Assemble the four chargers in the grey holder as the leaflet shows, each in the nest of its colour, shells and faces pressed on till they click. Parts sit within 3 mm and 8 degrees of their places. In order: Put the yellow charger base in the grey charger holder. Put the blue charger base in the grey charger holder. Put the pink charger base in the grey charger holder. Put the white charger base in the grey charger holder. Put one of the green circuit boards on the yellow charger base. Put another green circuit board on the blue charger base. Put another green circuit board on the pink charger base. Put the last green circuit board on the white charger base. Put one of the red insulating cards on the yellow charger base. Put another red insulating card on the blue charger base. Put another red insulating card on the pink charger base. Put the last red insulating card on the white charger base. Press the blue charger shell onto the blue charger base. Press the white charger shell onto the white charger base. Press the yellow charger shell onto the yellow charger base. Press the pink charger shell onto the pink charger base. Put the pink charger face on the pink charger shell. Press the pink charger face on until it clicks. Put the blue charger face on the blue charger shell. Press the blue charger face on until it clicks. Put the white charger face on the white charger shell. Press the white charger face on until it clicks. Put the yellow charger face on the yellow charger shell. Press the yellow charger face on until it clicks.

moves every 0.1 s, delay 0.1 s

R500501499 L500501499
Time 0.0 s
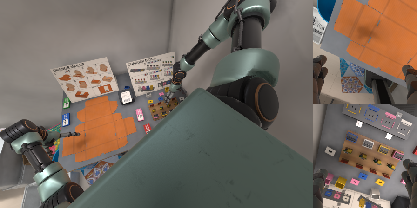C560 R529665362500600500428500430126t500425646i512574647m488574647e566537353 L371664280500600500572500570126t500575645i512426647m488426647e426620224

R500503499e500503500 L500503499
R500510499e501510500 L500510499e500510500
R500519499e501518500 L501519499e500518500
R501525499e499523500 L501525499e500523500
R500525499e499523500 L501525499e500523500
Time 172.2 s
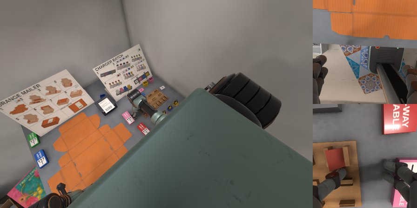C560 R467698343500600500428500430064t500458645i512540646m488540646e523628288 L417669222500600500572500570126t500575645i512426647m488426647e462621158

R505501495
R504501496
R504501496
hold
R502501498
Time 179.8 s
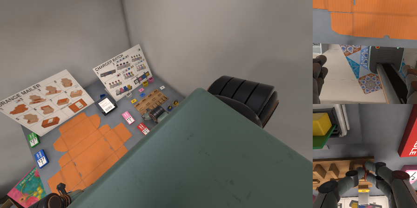C560 R481695340466587536428500431000t500492646i512508647m488508647e555627263 L417669222500600500572500570126t500575645i512426647m488426647e462621158

Rt500507496i500495497m500496497
Rm500496498
Rt500506498
hold
R500499500
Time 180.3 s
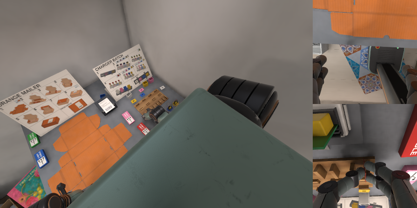C560 R481696340466587536428500431000t500493645i512507646m488507646e555627264 L417669222500600500572500570126t500575645i512426647m488426647e462621158

R500497500
R500494499
R500491499
R500488500
R500487500
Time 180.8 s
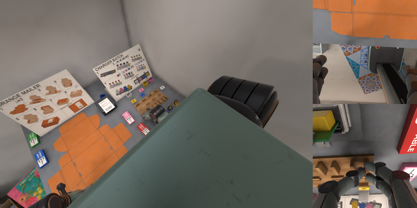C560 R481693339466587536428500431000t500493645i512507646m488507646e556627263 L417669222500600500572500570126t500575645i512426647m488426647e462621158

R500492500
R500497500
hold
hold
R499498502491507498500
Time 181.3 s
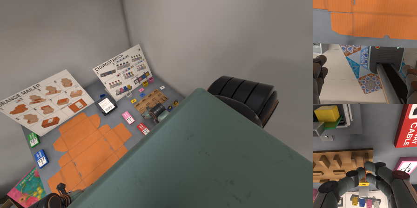C560 R481689340466587536428500431000t500493645i512507646m488507646e556627263 L417669222500600500572500570126t500575645i512426647m488426647e462621158

R497495504482513496500
R495493506478516494500
R496495505478516494500
R496494505477517494500
R496495505477517494500
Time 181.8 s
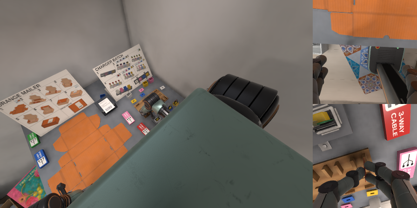C560 R480686341480597511412487455000t500493645i512507646m488507646e547630279 L417669222500600500572500570126t500575645i512426647m488426647e462621158

R495496506478517494500
R494497507478517495500
R494498507480519498500
R494500507482521502500
R494503506483522503500
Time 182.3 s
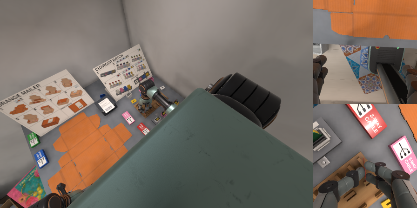C560 R477685343485597482402483488000t500493645i512507646m488507646e541629295 L417669222500600500572500570126t500575645i512426647m488426647e462621158

R494503506483522504500
R494504506483522504500
R494505506483523504500
R494505505483523504500
R494505505484522504500
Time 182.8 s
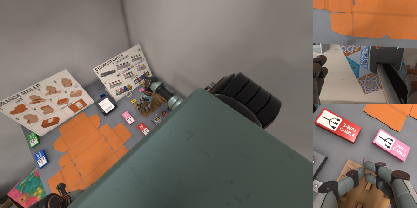C560 R473686346468587463407480532000t500493645i512507646m488507646e542625306 L417669222500600500572500570126t500575645i512426647m488426647e462621158

R494505505484522504500
R494505505484522503500
R494506505483523503500
R494505505484521503500
R497503503490514503500
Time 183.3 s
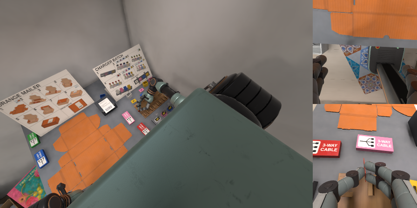C560 R469688349446571456432493573000t500493645i512507646m488507646e543623312 L417669222500600500572500570126t500575645i512426647m488426647e462621158

hold
hold
R500501499
hold
hold
R497501507
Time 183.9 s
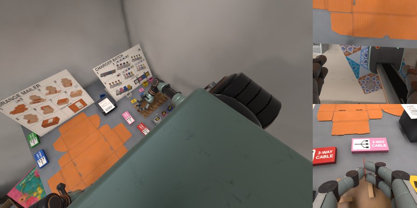C560 R469688349442569456435494576000t500493645i512507646m488507646e544623312 L417669222500600500572500570126t500575645i512426647m488426647e462621158

R494501514
R491500520
R491501521
R491501522
R492501522
